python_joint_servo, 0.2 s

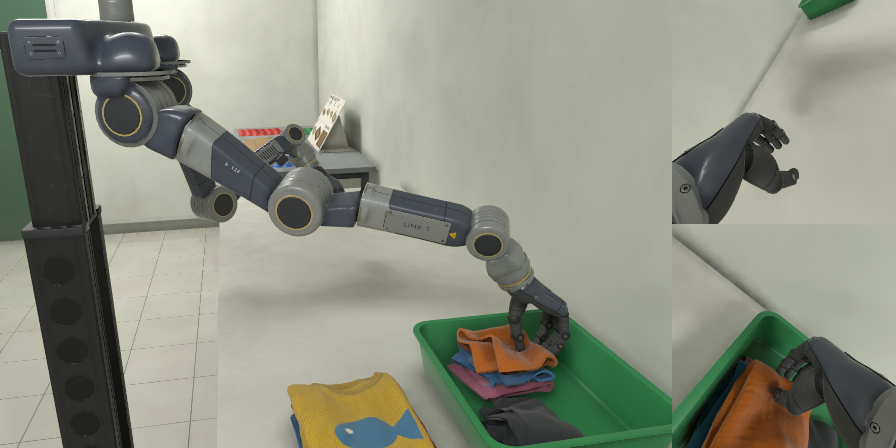R joints 19 65 11 14 6 -48 -29, 712 -386 873, -6 0 -100, 100 1 -6, 20, tips 13 27 124, 21 61 126, 4 63 126, -14 63 123, -30 64 111. L joints 23 22 13 90 30 -97 -64, 473 329 903, 0 0 -100, -81 58 0, 40, tips 15 -20 124, 21 -75 126, 4 -75 125, -12 -74 122, -28 -77 109. Torso joints 648. Base. Camera 233 -1191 1377, 16 94 -31, 98 -18 -1
right.servo_j([0.323, 1.137, 0.185, 0.248, 0.103, -0.845, -0.502])
right.gripper.move(0.020)
right.move_thumb(0.013, 0.027, 0.124)
right.move_index(0.021, 0.061, 0.126)
right.move_middle(0.004, 0.063, 0.126)
right.move_ring(-0.014, 0.063, 0.123)
right.move_little(-0.030, 0.064, 0.111)
left.servo_j([0.402, 0.387, 0.225, 1.564, 0.531, -1.688, -1.113])
left.gripper.move(0.040)
left.move_thumb(0.015, -0.020, 0.124)
left.move_index(0.021, -0.075, 0.126)
left.move_middle(0.004, -0.075, 0.125)
left.move_ring(-0.012, -0.074, 0.122)
left.move_little(-0.028, -0.077, 0.109)
torso.move(0.648)
base.move(0.000, 0.000, 0.000)

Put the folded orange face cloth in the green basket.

right.servo_j([0.323, 1.121, 0.192, 0.273, 0.114, -0.852, -0.521])
right.gripper.move(0.045)
right.move_thumb(0.016, 0.015, 0.125)
right.move_index(0.021, 0.077, 0.125)
right.move_middle(0.004, 0.076, 0.125)
right.move_ring(-0.013, 0.073, 0.122)
right.move_little(-0.027, 0.077, 0.109)
left.servo_j([0.402, 0.386, 0.225, 1.565, 0.531, -1.689, -1.113])
left.move_thumb(0.015, -0.019, 0.124)
left.move_index(0.021, -0.074, 0.126)
left.move_middle(0.004, -0.074, 0.125)
left.move_ring(-0.013, -0.074, 0.121)
